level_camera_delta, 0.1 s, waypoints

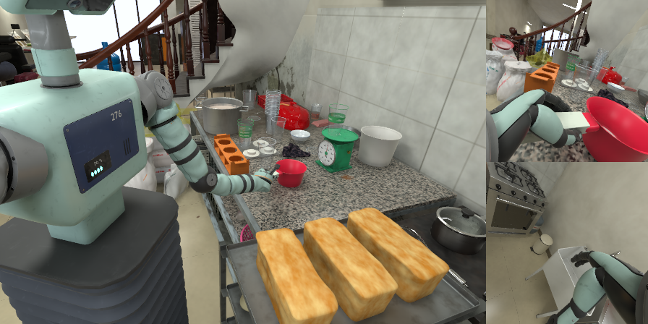R -92 267 -148, 0 100 0, 71 0 -70, 81, tips 13 -23 96, 18 101 97, 3 101 98. L 155 651 1104, 69 47 55, 63 -1 -78, 27, tips 13 -19 104, 18 -58 105, 3 -58 105. Base. Camera 731, 1 47 88, 100 -3 0

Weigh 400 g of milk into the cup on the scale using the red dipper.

R500500500500501500500t501500501i500500499 L500456500501500500486t501481495i499513496m500505499 B500500500
